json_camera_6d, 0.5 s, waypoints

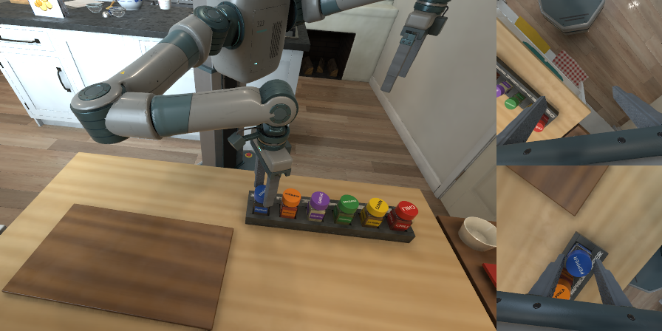R 40 70 649, -6 73 68, -32 -66 68, 57. L 409 -240 691, -5 73 68, 65 -49 57, 128. Base. Camera 593, 5 -73 -68
{"right": {"position": [0.040, 0.070, 0.649], "rotation": [-0.945, 0.182, -0.271, -0.322, -0.661, 0.678], "gripper": 0.057}, "left": {"position": [0.409, -0.240, 0.691], "rotation": [-0.755, -0.477, 0.450, 0.654, -0.493, 0.575], "gripper": 0.128}, "base": [0.000, 0.000, 0.000]}

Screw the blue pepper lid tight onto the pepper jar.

{"right": {"position": [0.040, 0.069, 0.648], "rotation": [-0.233, 0.654, -0.720, -0.971, -0.199, 0.133], "gripper": 0.057}, "left": {"position": [0.408, -0.240, 0.691], "rotation": [-0.755, -0.477, 0.450, 0.654, -0.492, 0.575], "gripper": 0.128}, "base": [0.000, 0.000, 0.000]}
